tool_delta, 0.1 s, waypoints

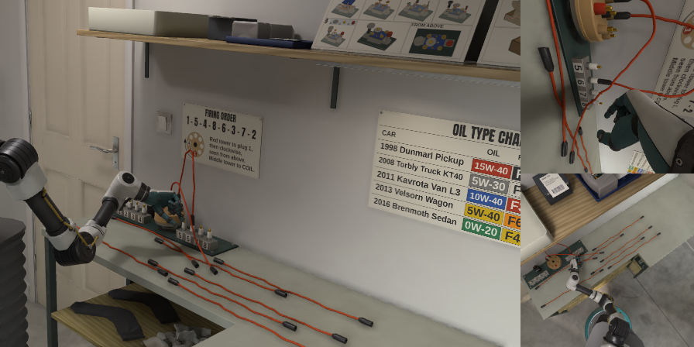R -245 672 1894, 70 61 -37, 50 -5 86, 14, tips 15 26 124, 15 68 125, 6 43 74, -10 40 66, -22 39 59. Base. Camera 1595, 2 25 97, 100 -6 0

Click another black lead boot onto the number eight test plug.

R456479576529502521500t501500500i500499500m500500500r500500500l500500500 B499499501
